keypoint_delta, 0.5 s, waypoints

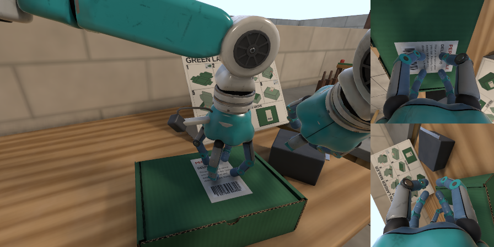R 206 145 272, 21 65 73, -81 54 -24, 25, tips 0 -19 123, 19 0 123, 0 19 123, -19 0 123. L 67 219 280, -4 99 12, -87 -9 48, 40, tips 0 27 123, 26 0 123, 0 -27 123, -27 0 124. Base. Head 7 25. Camera 1076, 0 42 91, 100 0 0

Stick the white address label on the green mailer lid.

R500500500503496500496501498t500500500i501500500m500500500r501500499 L493508522496499503504500499i500500500m500500500r500500500 B500500500 E500501
